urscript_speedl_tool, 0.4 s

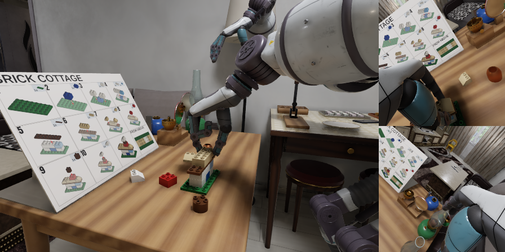R 177 -72 978, 0 100 0, -100 0 8, 119, tips 21 -14 152, 30 130 154, 6 130 155. L 50 189 558, -1 100 0, 95 1 -32, 13, tips 21 -34 153, 23 -79 155, 9 -55 79. Camera 1024, 0 23 97, 100 -1 0

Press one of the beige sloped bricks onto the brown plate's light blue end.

speedl(in_tool([0.000, 0.000, 0.000, 0.00, 0.00, 0.00]), a=5) # right
rq_move(0) # right
set_thumb([0.000, 0.000, 0.000]) # right
set_index([0.000, 0.000, 0.000]) # right
set_middle([0.000, 0.000, 0.000]) # right
speedl(in_tool([0.001, 0.001, 0.007, 0.00, 0.00, 0.00]), a=5) # left
rq_move(255) # left
set_thumb([-0.004, 0.034, 0.013]) # left
set_index([-0.006, -0.034, 0.015]) # left
set_middle([0.000, 0.000, 0.000]) # left
